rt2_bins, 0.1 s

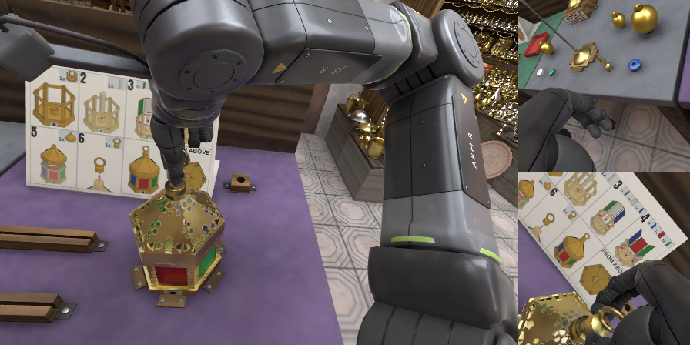R 410 -196 235, 0 0 -100, 90 -44 0, 18, tips 15 29 124, 24 61 125, 6 63 126, -10 42 56, -22 42 51. L 494 361 204, 0 0 -100, -100 0 0, 48, tips 15 -15 125, 24 -78 126, 6 -78 125, -10 -41 66, -22 -39 59. Base. Head -46 30. Camera 164 -64 459, 48 -62 -62, -70 -70 15

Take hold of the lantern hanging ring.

0 128 128 127 126 128 128 247 128 128 128 128 128 128 128 128 128 128 128 128 128 128 128 128 128 128 128 128 128 128 128 128 128 128 128 128 128 128 128 128 128 128 128 128 128 128 128 128 128 128
